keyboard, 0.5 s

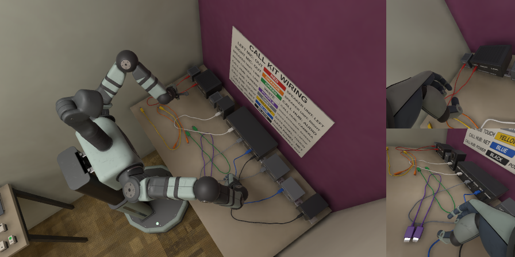R 38 1304 290, -52 86 -2, 38 25 89, 19, tips 12 17 104, 12 62 105, 5 36 62, -9 34 55. L -195 1207 768, 20 98 5, 25 0 -97, 10, tips 14 -23 91, 15 -55 92, 6 -37 62, -9 -34 55. Base. Camera 1411, -8 91 42, 100 9 0

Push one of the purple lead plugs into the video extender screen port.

R> a33 f1 w8 i4 q35
